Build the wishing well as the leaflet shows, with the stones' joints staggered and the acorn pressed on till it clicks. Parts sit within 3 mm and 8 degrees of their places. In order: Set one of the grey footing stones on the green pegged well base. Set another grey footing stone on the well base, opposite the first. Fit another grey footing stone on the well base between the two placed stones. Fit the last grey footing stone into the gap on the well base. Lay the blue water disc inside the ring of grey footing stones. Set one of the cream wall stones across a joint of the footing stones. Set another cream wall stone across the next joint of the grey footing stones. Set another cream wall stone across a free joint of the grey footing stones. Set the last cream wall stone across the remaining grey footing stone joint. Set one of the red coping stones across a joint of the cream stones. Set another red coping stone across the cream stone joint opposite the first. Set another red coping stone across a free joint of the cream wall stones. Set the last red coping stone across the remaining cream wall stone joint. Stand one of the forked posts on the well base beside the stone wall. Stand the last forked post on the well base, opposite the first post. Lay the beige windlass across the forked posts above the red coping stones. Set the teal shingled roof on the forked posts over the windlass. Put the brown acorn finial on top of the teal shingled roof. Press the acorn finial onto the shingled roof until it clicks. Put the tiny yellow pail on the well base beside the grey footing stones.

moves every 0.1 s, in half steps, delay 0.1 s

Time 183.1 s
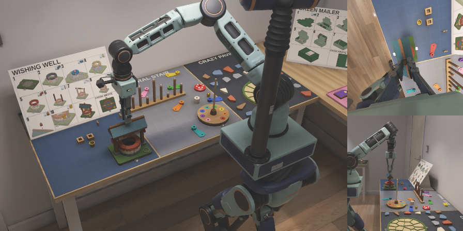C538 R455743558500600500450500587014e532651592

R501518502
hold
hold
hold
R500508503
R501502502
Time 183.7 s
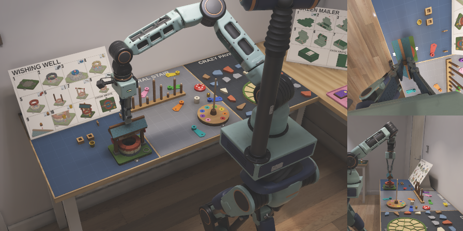C538 R455743558500600500450500586014e532651592

R501496502
R500492500
hold
hold
R500500500
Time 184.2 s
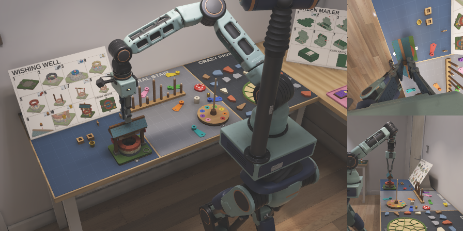C538 R455742558500600500450500586014e533650592

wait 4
R500504500
R500508500
R500508500
hold
hold
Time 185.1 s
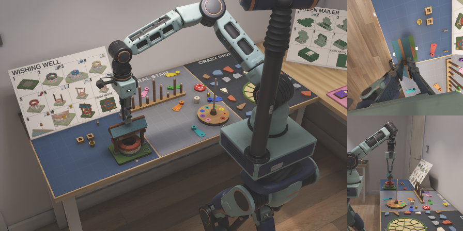C538 R455743558500600500450500587014e532651592

R500502500500500500511
hold
hold
hold
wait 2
R500492500e501502504
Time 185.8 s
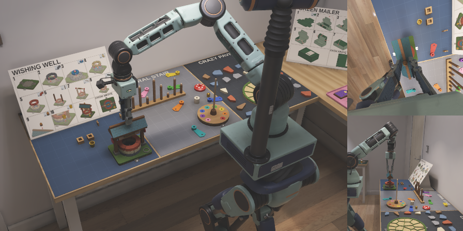C538 R455743558500600500450500587025e532651592

R500484500
R501478502
R500472500
R500476500
R500486500
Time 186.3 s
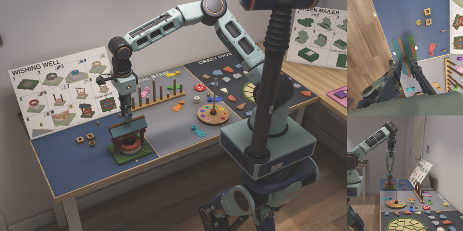C538 R455739558500600500450500586025e534649592

R500494500
hold
hold
hold
R500500500500500500475
hold
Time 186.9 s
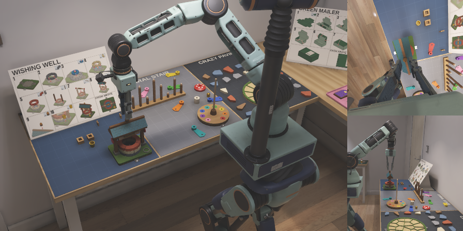C538 R455737558500600500450500587025e534649592

hold
hold
hold
hold
hold
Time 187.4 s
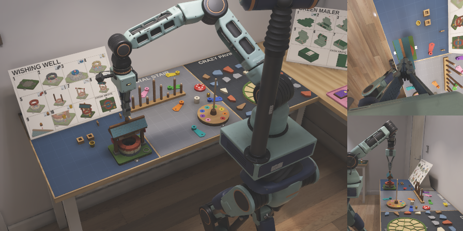C538 R455737558500600500450500587000e534649591

hold
R500504500
R500510500
R500514500
R500514500
R500516500
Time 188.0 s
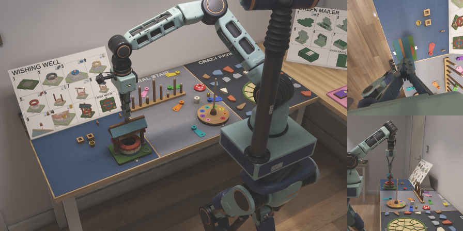C538 R455738558500600500450500587000e534649592

R500522500
R500526500
R501528502
hold
hold
hold
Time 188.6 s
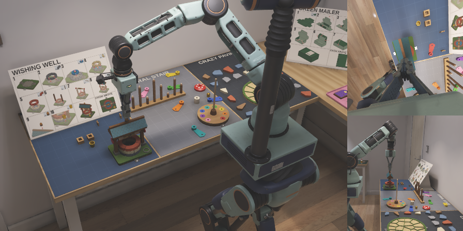C538 R455739558499600500450499587000e534649592

R500516500
R500506500
R500496500
R500488500
R500488500
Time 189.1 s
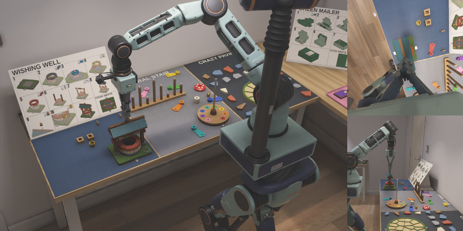C538 R455738558500600500450500587000e534649591

hold
hold
hold
R500500500500500500530
hold
hold
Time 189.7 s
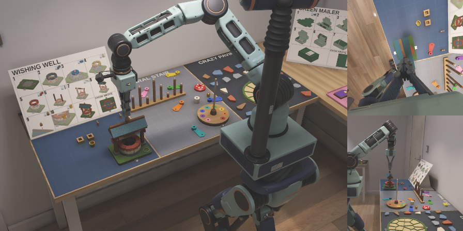C538 R455737558500600500450500587001e534648591

hold
hold
hold
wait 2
R500508500e499508506
R500514500e498510507
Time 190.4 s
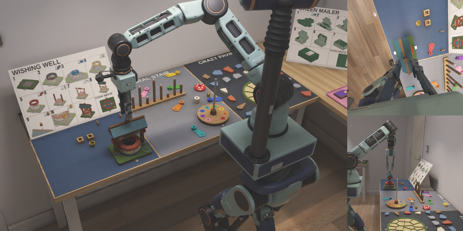C538 R455737558500600500450500587030e534648591

R500522500e496508505
R500524500e495508504
R500520500e495506504
R500514500500500500470e497504502
Re498502501
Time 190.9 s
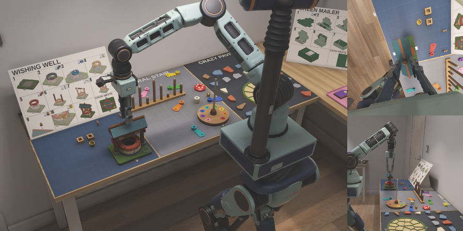C538 R455742558500600500450500587030e533651592

R500504500
hold
hold
hold
hold
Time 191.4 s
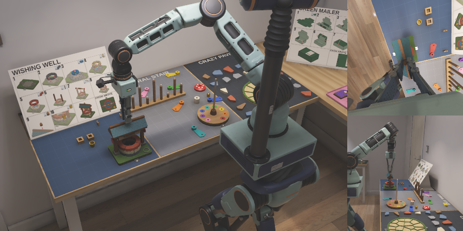C538 R455743558500600500450500587014e532651592

hold
R500496500
R500492500
R500492500
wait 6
R500504500
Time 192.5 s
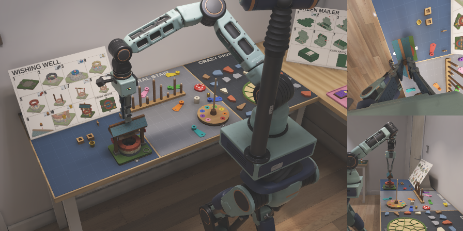C538 R455742558500600500450500587014e533650592

R500508500
R500508500
hold
hold
R500502500500500500511
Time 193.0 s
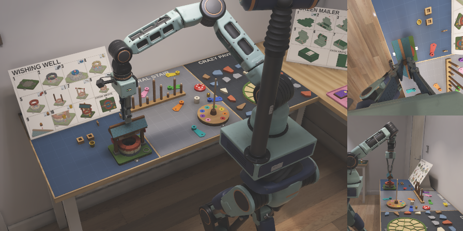C538 R455743558500600500450500587014e533651592

hold
R500500500
hold
hold
hold
R500490500
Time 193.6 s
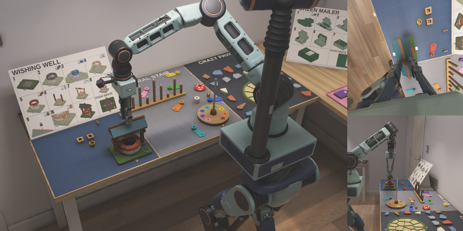C538 R455743558500600500450500587025e533651592

R500478500
R496458501
R484446502498500504511
R452464508493500510500
R420494517490502517500e477534512
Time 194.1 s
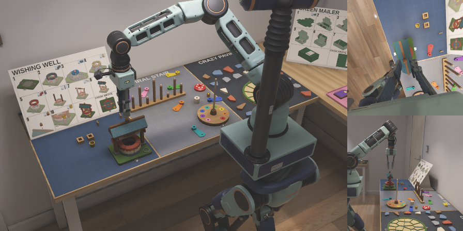C538 R452733558497600499450500586029e534648591

R404522518489502518500
R406536517489500518500
R415552516491500519500
R425568513490502517500
R440582512493502515500
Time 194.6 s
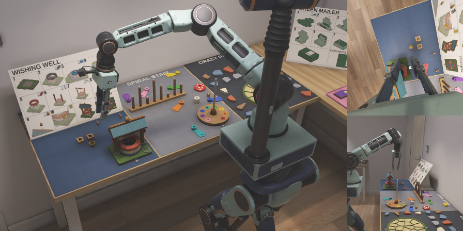C538 R429742563482598489450500587036e526660594

R453590510494500512500
R465590506496500511500e479556515
R474588505e483558515
R482576503499500506500e486544508
R491560502498500504500
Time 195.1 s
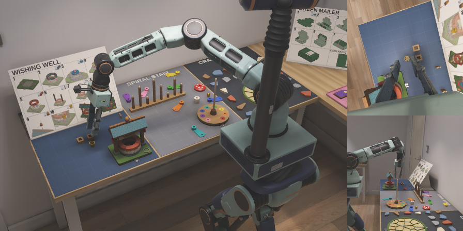C538 R418765566475596485451500587036e519676597

R498538501
R500524500
R499512498
hold
hold
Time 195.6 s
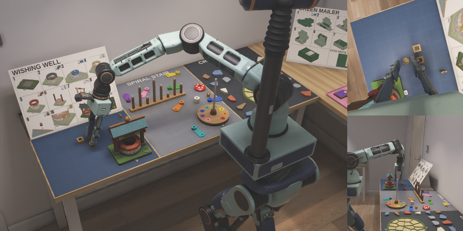C538 R417772566473595485451500587036e517681597

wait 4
R500508500
R501518502
R500530503
R498532501
R499526498
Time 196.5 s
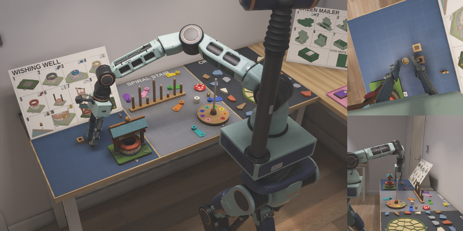C538 R418776566473595485451500587036e517682597

R502516499500500500481
R500508500
hold
hold
hold
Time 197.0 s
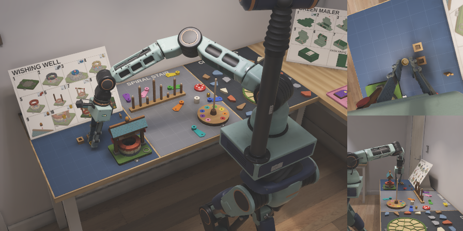C538 R417780566473595484451500587022e516685597

hold
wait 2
R500490500
R501476502
R503452500
R509430498500502500500e515462504
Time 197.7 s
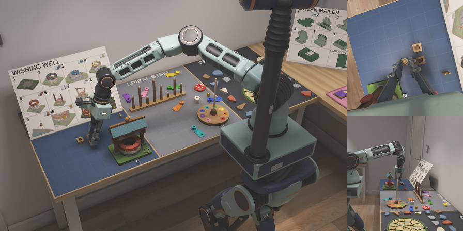C538 R418777566473595485451500587021e517683597

R521412495500508500500e526444505
R532404493500512500500e538428504
R541402492500514500500e543422501
R546406491500516497500e546424498
R552410489499520498500e551422495
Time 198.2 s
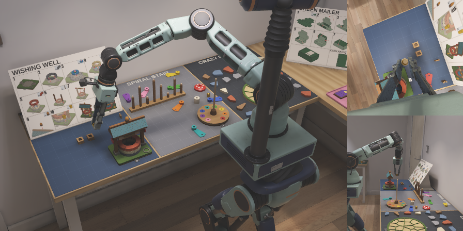C538 R425752564471595488460499591021e525667598

R562416486499522498500e560420490
R574428485499526498500e570418483
R585442484499532498500e574416475
R593462481499534498500e578420467
R597478480499536498500e578424457
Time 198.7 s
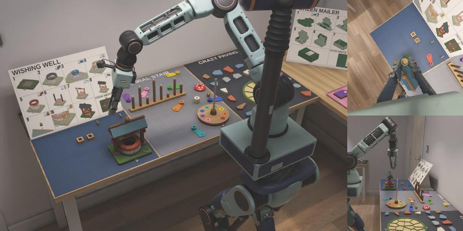C538 R445733560469595495484500599021e543644594

R599492479499536498500e575430447
R599506479500536497500e569436439
R596526482500534497500
R590548484499532498500
R572570487499526498500
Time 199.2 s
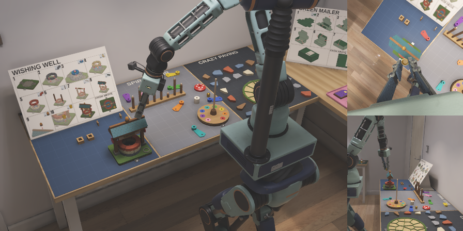C538 R471735555469595505517500599021e562625579

R554586490499520498500
R532598493500514500500e449512488
R518602497500508500500
R503598500
R488592504500502500500
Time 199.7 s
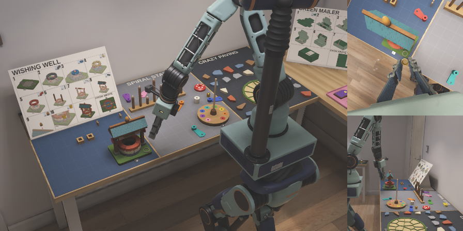C538 R482760553471595509530501595021e555625571

R472568509
R462544513
R467524512
R478514507
R490504503
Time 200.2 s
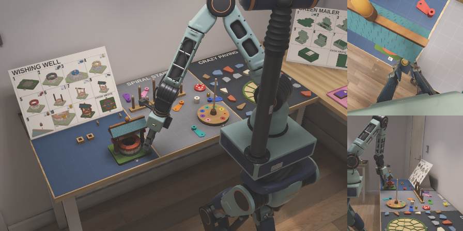C538 R475774555471595509531501595021e538635574

hold
hold
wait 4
R502502499
R503504498
R502506499
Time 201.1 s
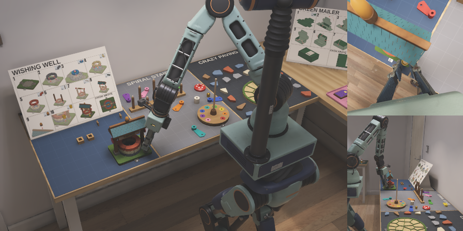C538 R474775555471595509531501595021e537636574

R500508500
R500508500
R500508500
R500508500
R499506498
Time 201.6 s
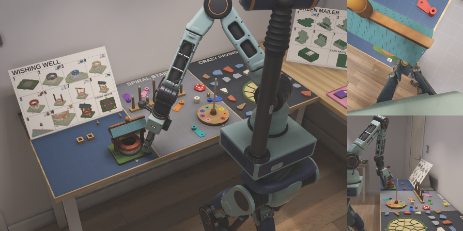C538 R475777555471595509531501595021e536637574

hold
hold
R500500500
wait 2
R500500500500500500510
R500500500500500500506
hold
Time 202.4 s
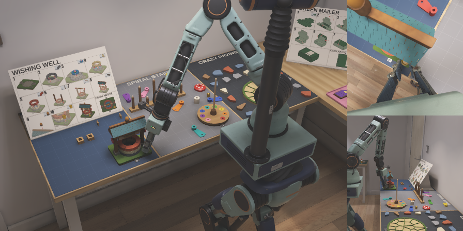C538 R474777555471595509531501595026e535637574

hold
hold
hold
R503490500
R510476497
R532462489
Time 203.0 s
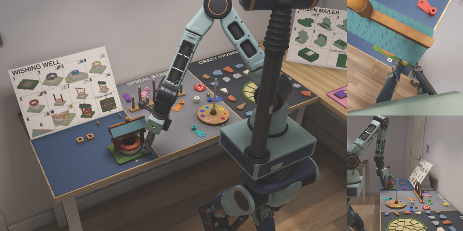C538 R475776555471595509531501595028e536637574

R550452480
R550434473e575450477
R537418470500500500540e585452477
R526422471500500497540
R517436475500500497540
